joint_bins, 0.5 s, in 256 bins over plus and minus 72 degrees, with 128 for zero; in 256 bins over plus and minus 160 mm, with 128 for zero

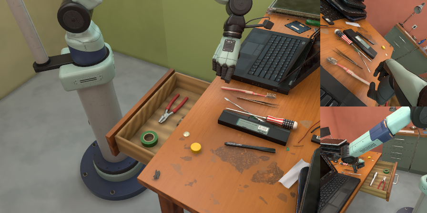R joints 9 50 -26 80 -19 61 108, 494 -345 809, 0 1 -100, -58 -81 0, 8, tips 18 30 106, 18 63 108, 6 43 75, -10 40 66, -21 39 59. Camera 173 -1063 1447, 7 71 -70, 98 -20 -10

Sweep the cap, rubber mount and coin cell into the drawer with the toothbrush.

128 131 128 128 129 125 130 23 128 128 128 128 128 128 128 128 128 128 128 128 128 128 128
